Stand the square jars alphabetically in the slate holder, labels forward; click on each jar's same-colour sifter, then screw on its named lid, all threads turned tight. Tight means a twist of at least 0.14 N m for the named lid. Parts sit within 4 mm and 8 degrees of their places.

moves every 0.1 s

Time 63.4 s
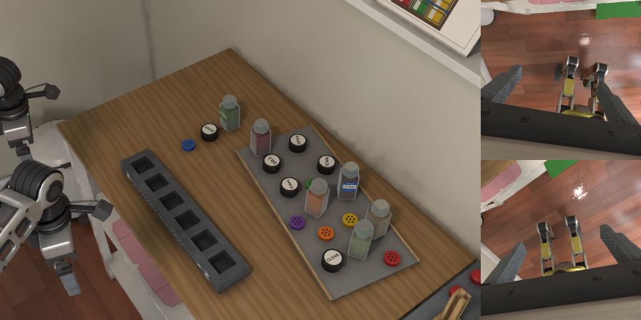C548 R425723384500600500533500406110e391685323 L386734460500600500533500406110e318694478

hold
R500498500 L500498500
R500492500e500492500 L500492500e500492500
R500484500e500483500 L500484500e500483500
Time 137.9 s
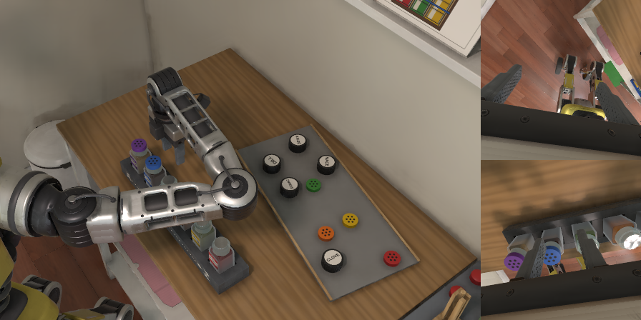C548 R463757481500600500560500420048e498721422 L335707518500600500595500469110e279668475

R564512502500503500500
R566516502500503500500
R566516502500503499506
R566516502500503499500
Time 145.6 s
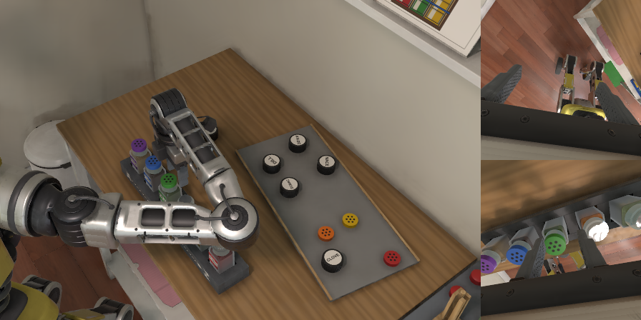C548 R466757465500600500551500414048e498722405 L335707518500600500595500469110e279667475

R555502487500503500500
R560511487500504500500
R562515486500504500500
R563516486500504499506
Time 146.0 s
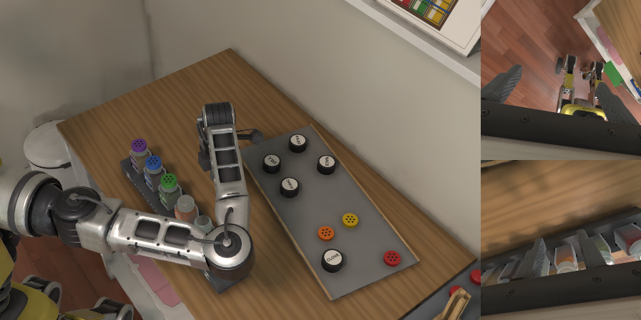C548 R492761459499600500546500411050e496722390 L335707518500600500595500469110e279668475

R563516486500505499500
R562516487500505499500
R562516487500505499500
R562515487500505499500
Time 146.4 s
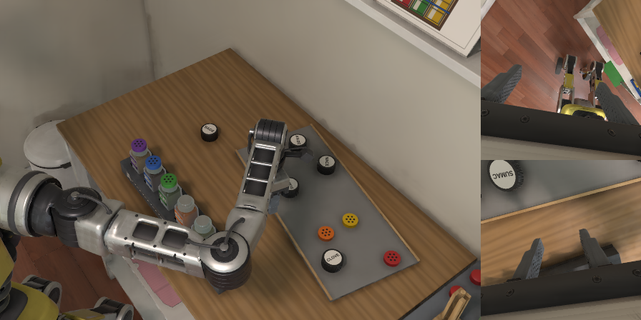C548 R518768453499600500540500408054e494722385 L335707518500600500595500469110e279668475

R562515487500504499500
R560516488500504499500
R556516489500503499500
R548516490500502499500
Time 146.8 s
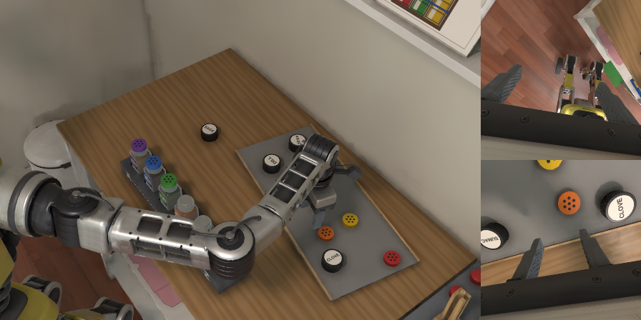C548 R543774448499600500535501406054e496723392 L335707518500600500595500469110e279668475

R535516493500502499500
R521514496
R510509500
hold
